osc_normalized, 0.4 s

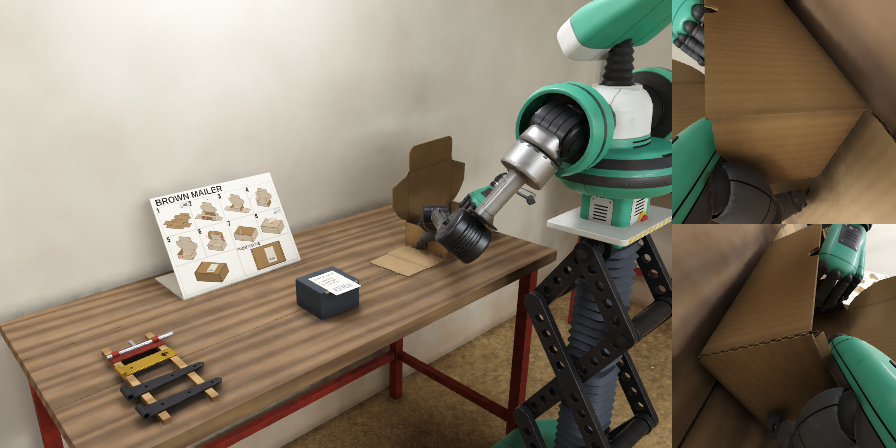R 498 -145 880, 49 13 -86, -4 99 12, 12, tips 15 35 122, 21 62 123, 4 63 124, -12 65 122, -27 66 109. L 504 82 872, 68 6 -73, -12 99 -3, 0, tips 18 -33 125, 24 -45 124, 5 -48 123, -12 -51 120, -27 -48 109. Base. Camera -636 1364 1559, 72 -60 -34, -64 -76 -3

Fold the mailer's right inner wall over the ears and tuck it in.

[0.000, -0.029, -0.002, 0.000, 0.000, 0.000, 1.00, 0.000, 0.020, -0.006, 0.000, -0.028, -0.005, 0.004, -0.033, -0.010, 0.000, -0.030, 0.000, -0.006, -0.030, 0.000, 0.000, 0.000, 0.000, 0.000, 0.000, 0.000, 1.00, 0.000, 0.000, 0.000, 0.000, 0.000, 0.000, 0.000, 0.000, 0.000, 0.000, 0.000, 0.000, 0.000, 0.000, 0.000, 0.000, 0.000, 0.000]
